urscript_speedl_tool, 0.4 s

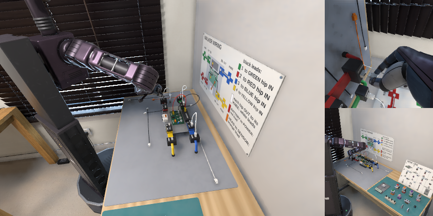R -38 523 849, 76 65 9, -9 -2 100, 3, tips 15 28 104, 13 49 105, 6 38 53, -8 36 47, -18 35 42. Base. Camera 646, -5 60 80, 100 8 0

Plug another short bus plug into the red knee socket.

speedl(in_tool([0.010, -0.002, 0.008, -0.06, -0.20, -0.19]), a=5)
rq_move(255)
set_thumb([0.000, 0.000, 0.000])
set_index([0.000, 0.000, 0.000])
set_middle([0.000, 0.000, 0.000])
set_ring([0.000, 0.000, 0.000])
set_little([0.000, 0.000, 0.000])
set_base([0.000, 0.000, 0.000])
